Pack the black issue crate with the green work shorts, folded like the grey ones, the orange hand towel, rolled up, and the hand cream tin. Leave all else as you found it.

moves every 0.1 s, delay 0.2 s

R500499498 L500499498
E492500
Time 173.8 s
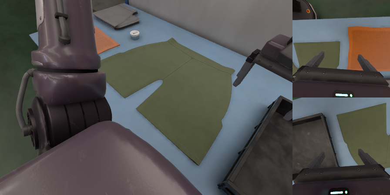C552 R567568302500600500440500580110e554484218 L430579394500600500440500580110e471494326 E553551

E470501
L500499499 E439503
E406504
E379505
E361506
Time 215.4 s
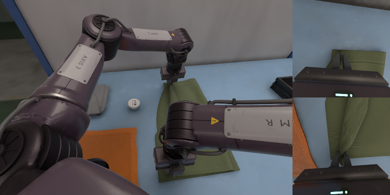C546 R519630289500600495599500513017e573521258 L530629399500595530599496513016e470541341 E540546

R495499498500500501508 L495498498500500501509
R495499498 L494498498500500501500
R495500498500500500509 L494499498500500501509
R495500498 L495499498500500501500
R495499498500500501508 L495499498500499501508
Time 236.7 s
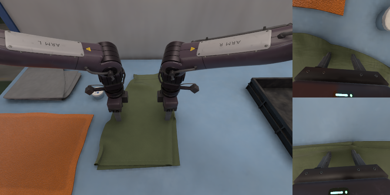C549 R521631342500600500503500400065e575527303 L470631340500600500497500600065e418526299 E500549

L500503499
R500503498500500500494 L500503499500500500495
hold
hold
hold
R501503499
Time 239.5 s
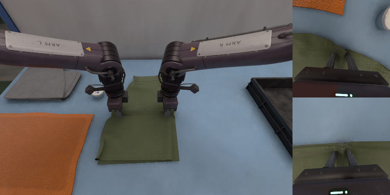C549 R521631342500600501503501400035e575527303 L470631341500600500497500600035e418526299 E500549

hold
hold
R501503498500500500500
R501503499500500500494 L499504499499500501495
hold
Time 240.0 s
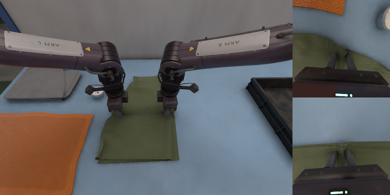C549 R521631342500600500503500400030e575527303 L470631341501600501497499600030e418526299 E500549

hold
L499503499
R500504498500500500495 L499503499500500500494
hold
hold
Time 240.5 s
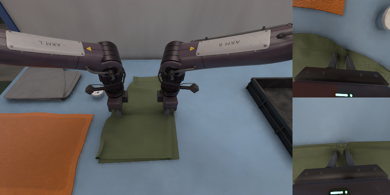C549 R521631342500600500503500400020e575527303 L470631341500600500497500600021e418526299 E500549

hold
R501503498500500500494 L499503499500500500494
hold
hold
R501504499
R501504499499500500495 L499503498500500500494
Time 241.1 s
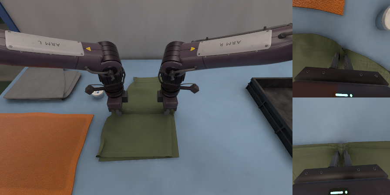C549 R521631342500600501503501400015e576527303 L470631341500600500497500600016e418526299 E500549

hold
R501503498 L499503499
hold
R501504499500500499495 L499503499500500501497
hold
hold
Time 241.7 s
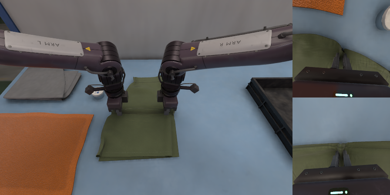C549 R521631342499600500503500400012e576527303 L470631341501600500497500600011e418526299 E500549

R501503499
R501503498500500500495 L499504499
R501504499
hold
hold
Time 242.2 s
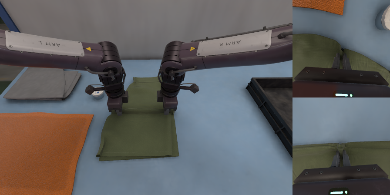C549 R521631342500600501503501400008e575527303 L470631341500600500498500600009e418526299 E500549

hold
hold
L499503499
hold
hold
L499504498
hold
R501503498
L499503499
R501504499
hold
L499504499
hold
hold
hold
L499503498
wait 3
R501503499 L499504499
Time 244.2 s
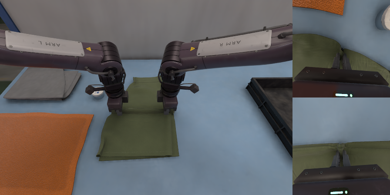C549 R521631342500600501503501400008e575527303 L470631341500600501498499600009e418526299 E500549

hold
hold
hold
R501504499
hold
hold
hold
hold
hold
hold
hold
R501503499
hold
hold
R501504499
L499503499
hold
L499504499
hold
R501503499
hold
R501504499
hold
hold
hold
hold
hold
hold
hold
hold
R501503499
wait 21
R501501499 L499501499
R501499499 L499498499
R501495498 L499495499
R501491498 L499491498500499500500
R501488498 L499488498
R501486498499500500500 L499486498
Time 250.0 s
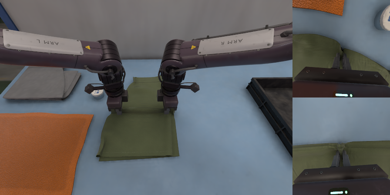C549 R521629341500600501503501400008e576526302 L470629340500600500497500600009e418526298 E500549

R501483499 L500483499
R500481500 L500481499
R500479499 L499479499
R501478499 L500478499
R500478499 L500478499
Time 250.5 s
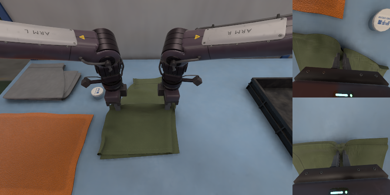C549 R521621341500600500503500400008e577522300 L470620340500600500497500600008e417522296 E500549

R500478499e495488495 L499478499e503489495
R500478499 L499478499e503488495
R500477499 L500478499e503490496
R501477499 L500478499e503491496
R501478499 L500477499499500500500
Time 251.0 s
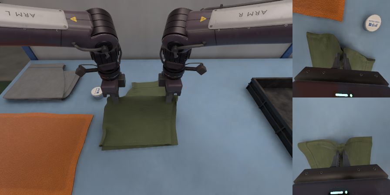C549 R521609342500600500503500400008e577516297 L470609340500600500497500600008e416516293 E500549

R500478499 L499477499
R500478499500500499500 L499478499
R500477499 L499478499
R501477499e492487493 L500478499e508486493
R501478499e490484490 L500478499e510482490
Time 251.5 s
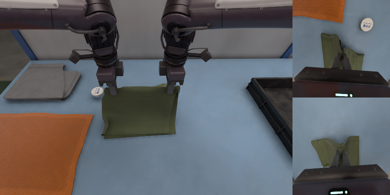C549 R521596342500600500503500400008e576510293 L470596340500600499497501600008e416511289 E500549

R501477499e490486492 L500477499e509485491
R500477499e491490494 L499477499
R500478500e489488492 L499478500
R501478501e487486490 L500478501e510489493
R501477500e488488492 L500477500e513485491
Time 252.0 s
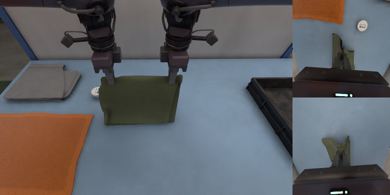C549 R521584342500600500503500400008e573503288 L470584340500600499497501600008e419503284 E500549

R501477500e489491494 L500477500e512487491
R501478500e488492495 L500478500e512490494
R500478500e486490492 L499478500e513489492
R500478500e483489490 L500477501e516487490
R501477500e483490491 L500477501e516489492
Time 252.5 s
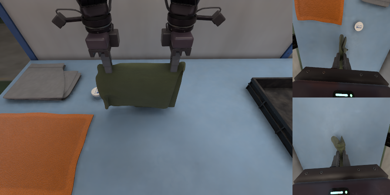C549 R521572343500600500503500400008e569496283 L470572341501600499497501600008e424496279 E500549

R501477501 L500478500e515492494
R501478501 L499479500
R500481501 L499480501
R500483501 L500483501
R501485500 L500485500e516495495
